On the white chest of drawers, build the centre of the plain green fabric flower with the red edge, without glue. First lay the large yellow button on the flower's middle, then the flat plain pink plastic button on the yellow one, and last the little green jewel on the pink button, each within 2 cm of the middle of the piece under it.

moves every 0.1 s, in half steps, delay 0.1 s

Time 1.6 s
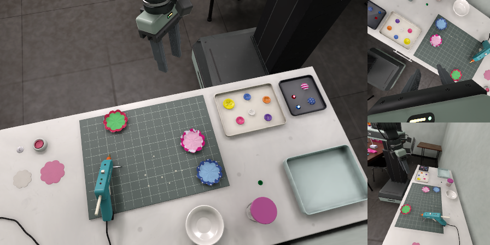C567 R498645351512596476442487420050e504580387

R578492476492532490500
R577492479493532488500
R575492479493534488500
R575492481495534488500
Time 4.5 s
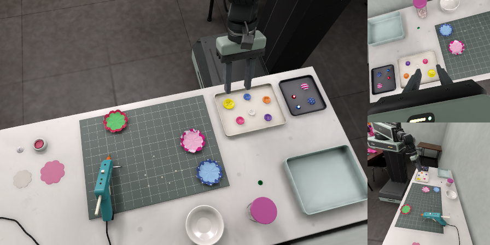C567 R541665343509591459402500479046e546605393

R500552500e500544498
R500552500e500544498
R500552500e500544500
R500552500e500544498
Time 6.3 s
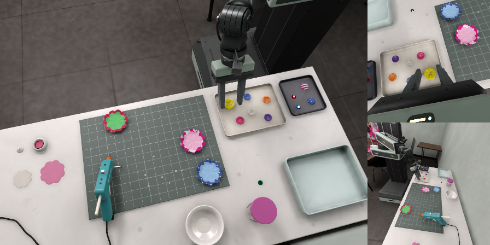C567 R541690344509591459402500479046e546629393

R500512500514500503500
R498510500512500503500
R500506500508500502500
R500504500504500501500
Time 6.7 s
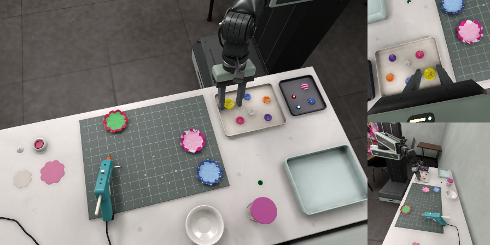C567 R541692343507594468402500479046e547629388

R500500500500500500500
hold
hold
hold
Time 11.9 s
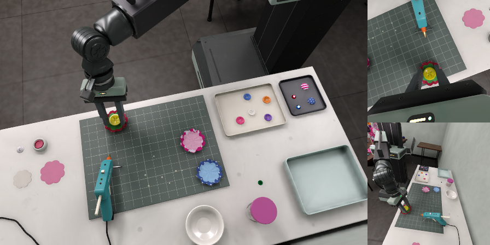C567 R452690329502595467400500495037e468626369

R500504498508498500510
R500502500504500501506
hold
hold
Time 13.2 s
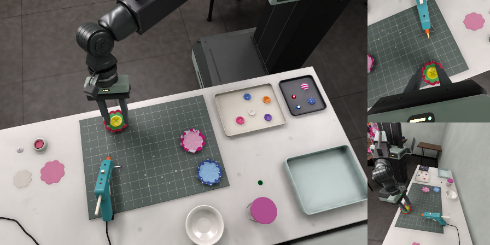C567 R455688329502592460400500494042e470626373

R588496501
R599498499
R599498499
R599500499
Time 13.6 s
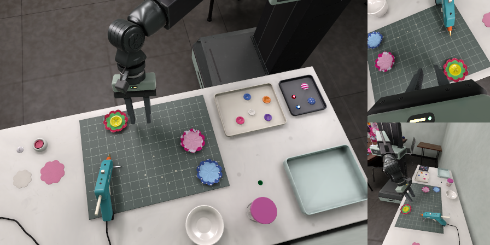C567 R475687329502590457400500494036e487626376

R597500499500498500500
R598500501
R597500501500498498500
R599500499500496498500
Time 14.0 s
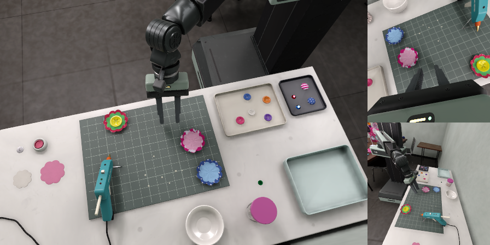C567 R497687329502590457400500494036e507626378

R597500499
R599500499499496498500
R599500499
R597500501500496500500
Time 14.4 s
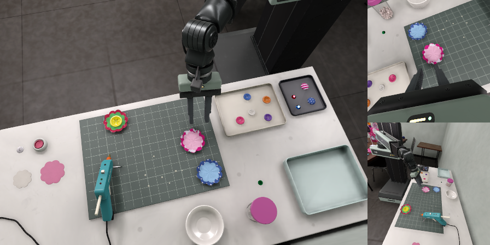C567 R518687329504590457400500491036e526626379

R597500501500494500500
R599498499500494498500
R593500500500494498500
R576502500502494499500
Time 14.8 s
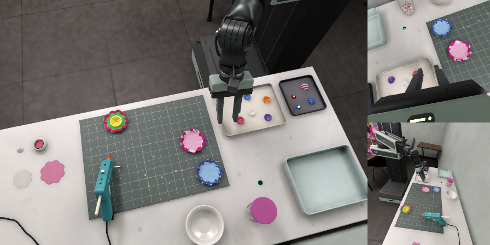C567 R540687329505590457401500488036e544626380

R551504500504496499500
R525502500
hold
hold
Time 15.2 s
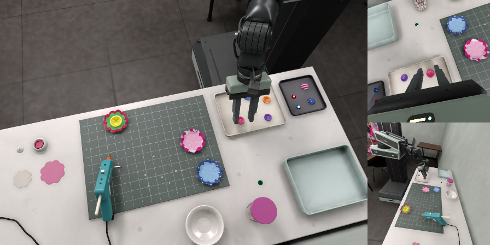C567 R549687329506591459401500486036e553626380

hold
hold
R500500500
R500506500
R500512500
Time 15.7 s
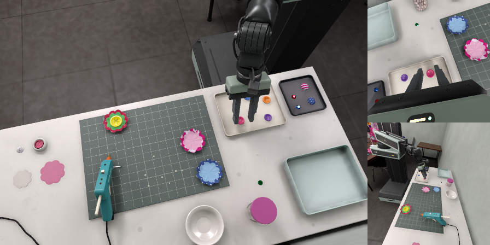C567 R549687329506591459401500486036e553626380

R500512500
hold
hold
hold
R498508500510500502500
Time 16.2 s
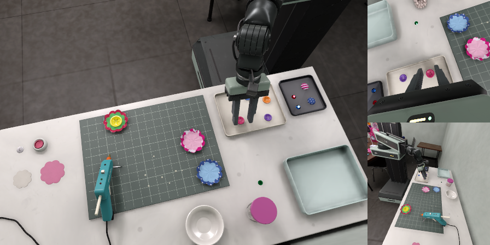C567 R549689329506591459401500486036e553628380

R498514500518500504500
R498512500516500504500
R500508500510500502500
R500506500506500499500
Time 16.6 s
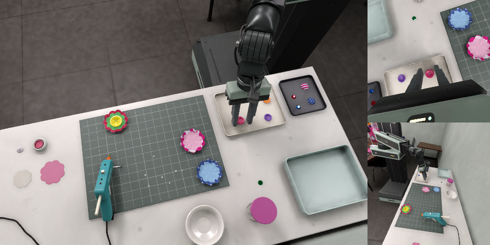C567 R549691329504594467401500486036e554628374

R500504500504500499500
R500500500502500500500
R500500500
hold
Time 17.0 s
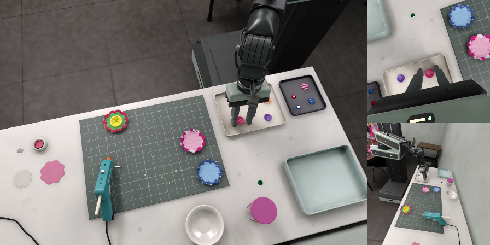C567 R549692329504595470401500486036e554628372

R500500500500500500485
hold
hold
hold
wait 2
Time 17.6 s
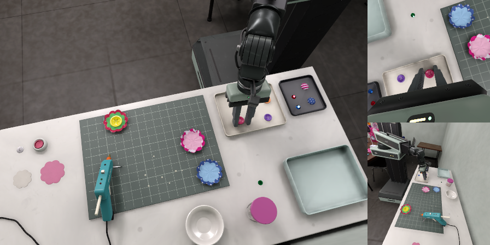C567 R549692329504595471401500486026e554628372

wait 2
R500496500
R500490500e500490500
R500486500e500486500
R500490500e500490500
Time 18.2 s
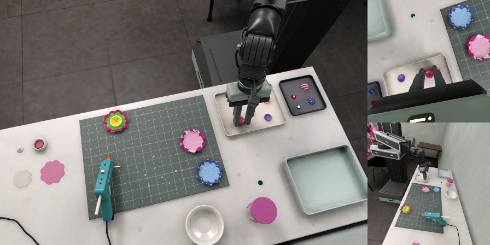C567 R549691329504595471401500486025e554627372

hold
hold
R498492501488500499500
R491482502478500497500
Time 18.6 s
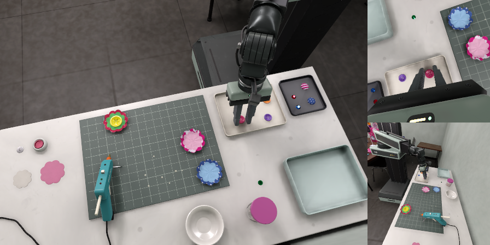C567 R549690329504595471401500486026e554626372

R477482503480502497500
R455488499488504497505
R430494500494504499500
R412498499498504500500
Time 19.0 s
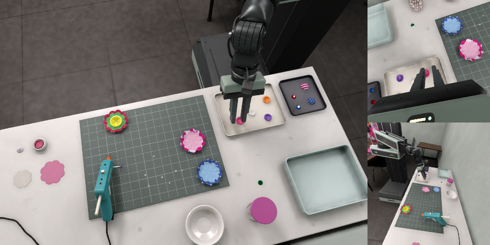C567 R544687329506591459401500487021e549626380

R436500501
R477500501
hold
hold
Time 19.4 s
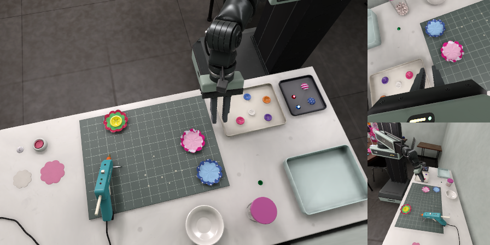C567 R531687329506590458401501488022e538626380

R506500499500500500515
R535500500
R564500499
R579500498500498502500
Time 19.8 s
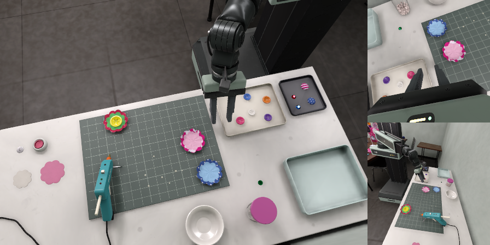C567 R534687329505590458401501488037e541626380

R574500499
R547500501
R516500500
hold
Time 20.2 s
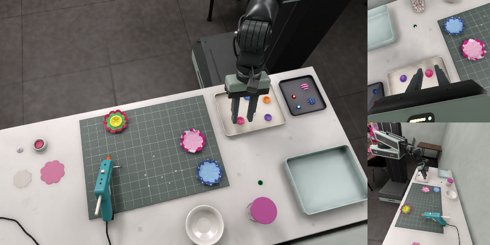C567 R549687329504590458401499488037e554626381

hold
hold
R500506502e498506501
R500512502e498514501
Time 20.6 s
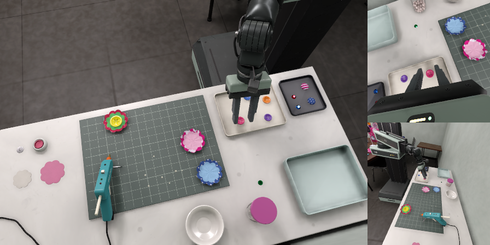C567 R549687329505590458401500488037e554626381

R500514500e498514500
hold
hold
R500498500
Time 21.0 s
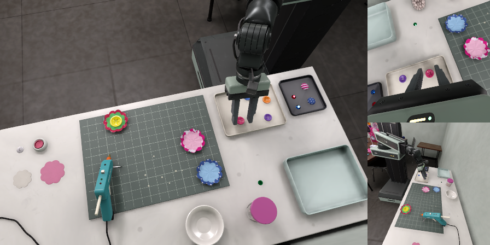C567 R549689329505590458401500488037e553629381

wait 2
R500508500510500500500
R500516498520500501500
R500514498518500502500
R500508500512498501500
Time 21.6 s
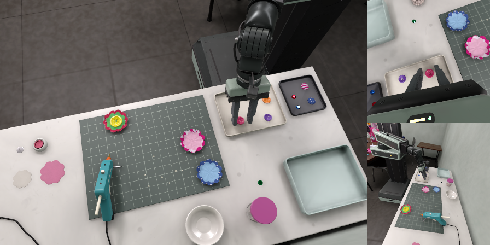C567 R549691329505593464401500488037e553628376

R502506500
R500504500504500501500
hold
R500500500502500500485
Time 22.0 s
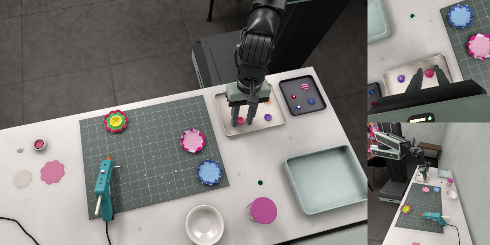C567 R549692329504595470401500487037e554628373

R500500500500500500500
hold
hold
hold
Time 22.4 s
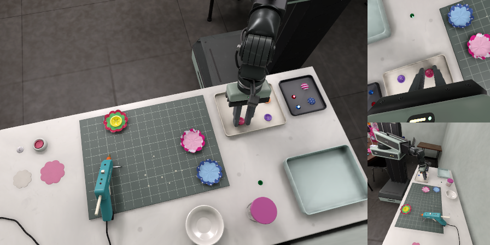C567 R549692329504595470401500487026e554628372

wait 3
R500498500
R500490500e500490498
R500484500e500486498
hold
hold
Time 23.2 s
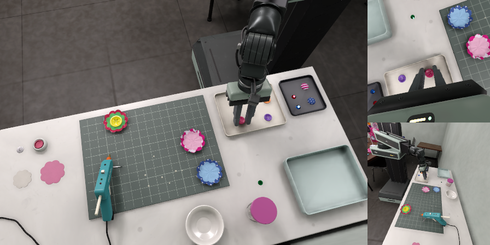C567 R549690329504595470401500487026e554626372

hold
hold
R498490500490500498500
R492482500480500497500
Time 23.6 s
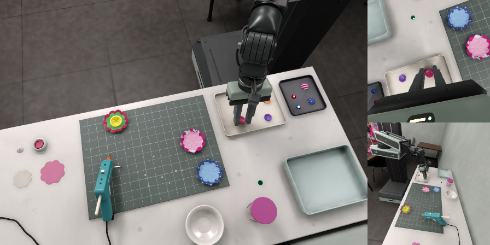C567 R549690329504595469401500487026e554626372

R477482503480502497500
R456488502486502499500
R430494500492504500500
R409498501498506500500
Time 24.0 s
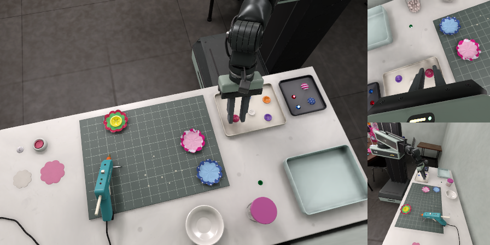C567 R542687329505591458401500488026e549626380

R401500501
R401500501500504502500
R403500501500504502500
R401500501501504502500
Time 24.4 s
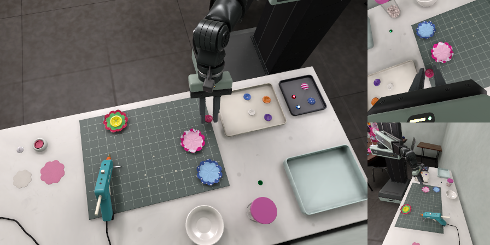C567 R520687329504590457400501491026e532626380

R399500500501504502500
R403500501500504502500
R403500501
R401500501500502500500
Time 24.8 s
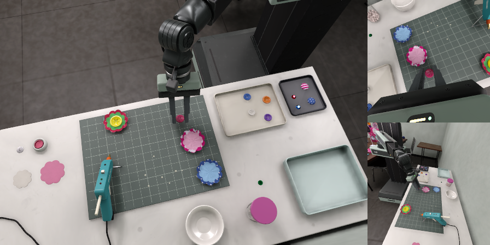C567 R499687329503590457400500494026e514626378

R401500501
R403500501500502500500
R401498501500502502500
R401498501
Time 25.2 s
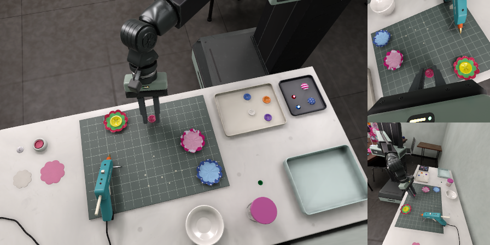C567 R477687329503590457400501494026e494626377

R403500501
R407502502504500501500
R426508501510500502500
R449512500514500501500
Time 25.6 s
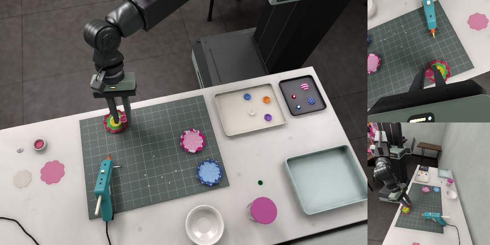C567 R456687330503591459400501494026e474626375

R473508500
R492502500504500501500
hold
hold
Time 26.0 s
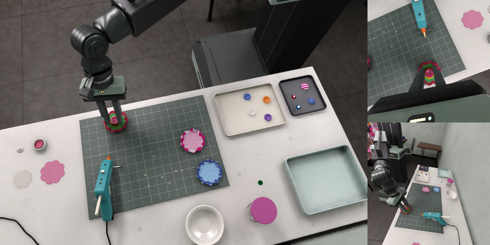C567 R452689329502593464400500494026e468626371

R502504500508500502500
R504510499514500501500
R502508499512502501500
R502506499508500500510
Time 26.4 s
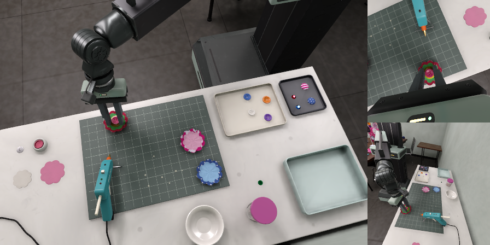C567 R452690329502595470400500495026e468626368

R502502500504500501508
hold
hold
hold
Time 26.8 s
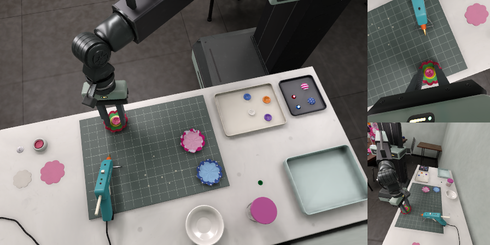C567 R452691329501596473400500495035e469626366

hold
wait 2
R502492499486500499500
R507482498476500496489
R523480491478498497500
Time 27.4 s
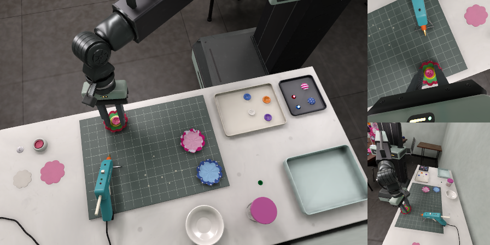C567 R452690329501595469400500495034e469626368

R544484480484496500500
R569490469490494500500
R590496460496492499500
R597500455500492500500
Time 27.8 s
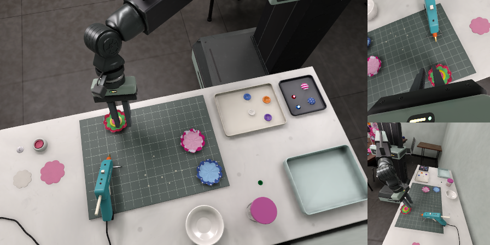C567 R462687325504590457400500492023e477626372

R599500456500492500500
R599498458500492500500
R599500456500492500500
R599500456500492498500
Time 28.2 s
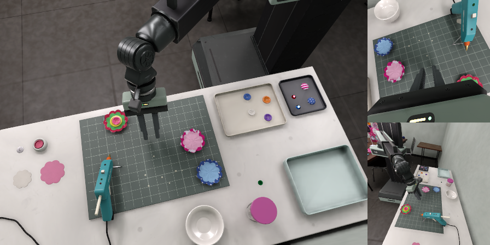C567 R483687316505590458401500486023e494626364

R597498455499492498500
R599498456498490500500
R599498456500490500500
R597500455500492498500
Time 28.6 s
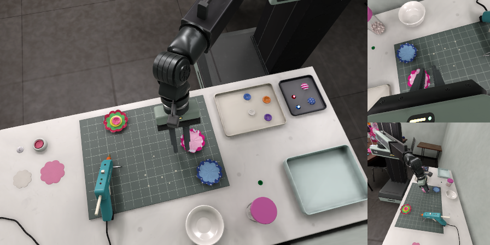C567 R505687306508590458402500480023e512626356

R595500457500492498500
R599498456498490500500
R599498456498490500500
R597498455499492498500
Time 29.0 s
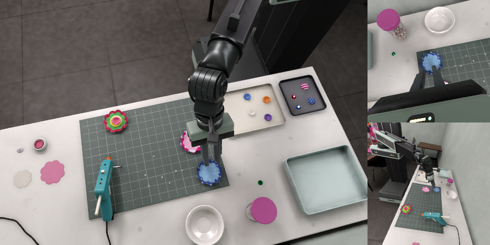C567 R526687296511590459404500474023e529626347

R597500457500492498500
R597500457500492500500
R592498458498492500500
R576500465500494500500
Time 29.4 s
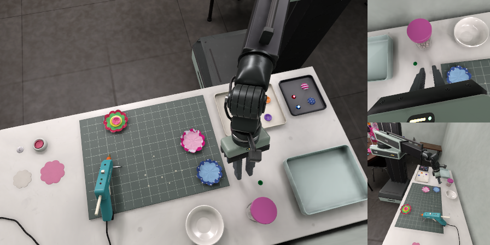C567 R548687287514591460405500468023e546626338

R551502477504496501500
R525502490
R507500498
hold
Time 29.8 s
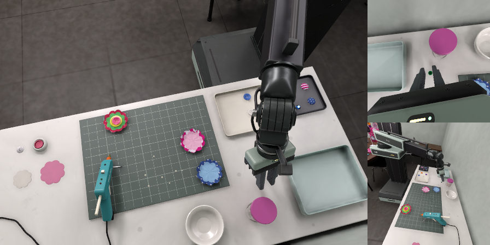C567 R560687281514591462406500465023e556626331

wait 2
R500500500
R500508500e498508500
R500518500e498520500
R500522500e498522500
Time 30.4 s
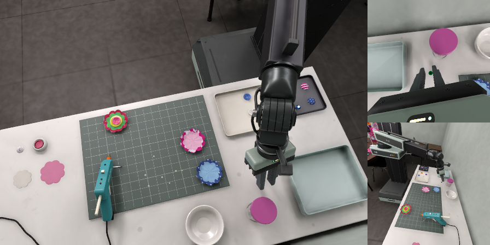C567 R560688281515591462406500465023e556627331

R500514500e500514500
hold
hold
R499506498506492501500
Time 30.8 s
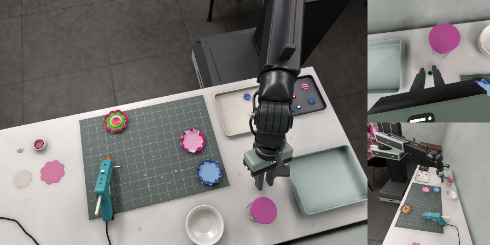C567 R560691281515591461406500465023e556630331

R499512496513486505500
R499510496511490505500
R500504500507496504500
R500504502
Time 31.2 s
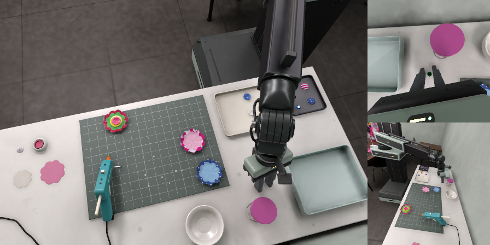C567 R560693280515594468409500459023e555630326

R500502500504500501500
R500502500504500501500
hold
hold
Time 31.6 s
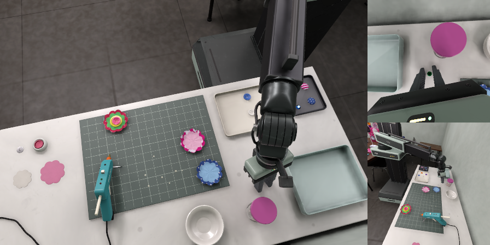C567 R560693281514595471409500458023e556630324

R500500500502500500488
hold
hold
hold
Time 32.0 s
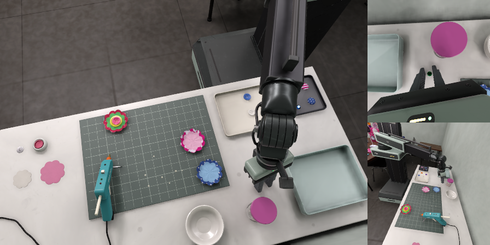C567 R560693281513595472409500458023e556630324

hold
hold
hold
hold
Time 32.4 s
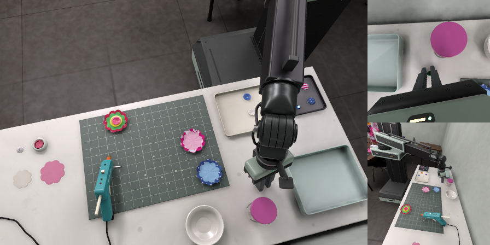C567 R560693281513595472409501458013e556630324

R500496500
R500484500e501484502
R500474500e501476502
R500476500e501478502
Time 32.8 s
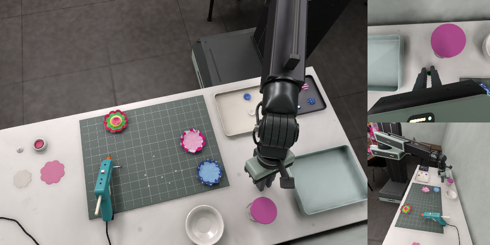C567 R560691281513595472409500458013e556628324

hold
hold
R498498500498500500500
R498490501488500497500
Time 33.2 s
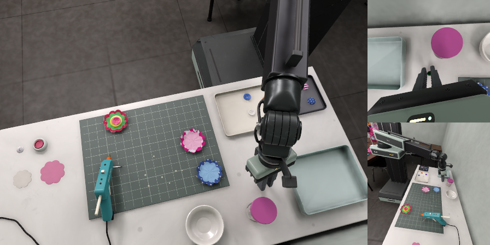C567 R560689281513595472409500458013e556625324

R493484504481502493500
R477488511487502495500
R457496518494504499500
R431498531500506500500
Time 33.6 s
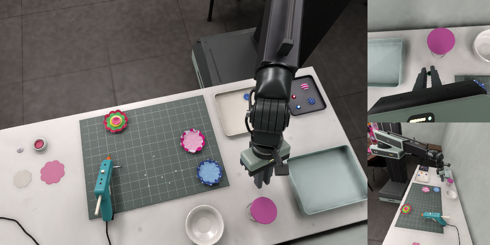C567 R556687282516592463409499459013e552626331

R412498541500508500500
R403500545500510500500
R403500545500510500500
R403500545500510500500
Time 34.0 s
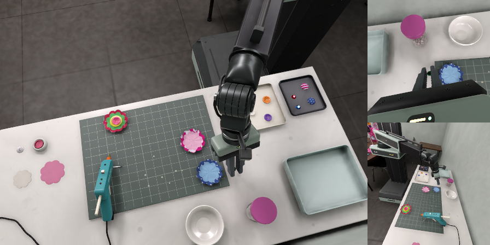C567 R537687291514591462406500465013e538625339

R403502545500512500500
R403502543502512500500
R401500544501510502500
R401500544500510502500
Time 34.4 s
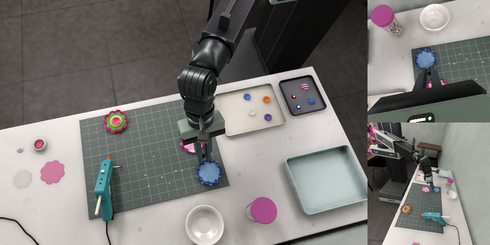C567 R516687301511591461404500473013e521626348

R401500544500510500500
R403500543500510500500
R403500545502510500500
R403500545502510500500
